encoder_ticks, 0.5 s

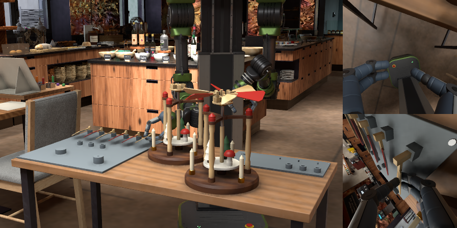R joints -10 0 85 -94 -95 -69, 500 -376 40, 25 -80 -55, 17 60 -78, 0, tips 0 -8 144, 12 6 146, -12 6 146. L joints -18 -6 129 45 -107 108, 382 39 109, 14 -9 -99, -29 -96 4, 40, tips 0 29 129, 12 -28 131, -12 -28 130. Torso joints 612. Base. Camera 2404 -277 539, -98 0 -21, 0 100 -1
1937,2054,3018,974,965,1258,0,0,-8,144,12,6,146,-12,6,146,1844,1982,3520,2558,830,3276,40,0,29,129,12,-28,131,-12,-28,130,612,0,0,2048

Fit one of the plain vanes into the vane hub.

1920,2052,3232,936,986,1050,0,0,9,135,12,-8,140,-12,-7,140,1844,1982,3520,2558,830,3276,40,0,29,129,12,-28,131,-12,-28,130,612,0,0,2048
